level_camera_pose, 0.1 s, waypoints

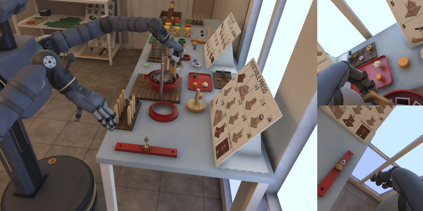R -181 486 575, 0 100 0, 99 0 -13, 96, tips 15 -12 123, 21 106 124, 4 106 125, -13 107 122, -28 104 102. L 106 538 1111, 4 100 -2, -99 4 -13, 6, tips 15 -36 124, 24 -58 125, 6 -57 125, -10 -43 56, -22 -41 51. Base. Camera 689, 2 59 81, 100 -4 0
R455621394500600500599500487096t500500500i500500500m500500500r500500500l500500500 L527635528504600498401504487006t500500500i500500500m500500500r500500500l500500500 B500500500

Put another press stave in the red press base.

L527634528503600498401503486011t500503500i500497500m500497500l501501501 B500500501
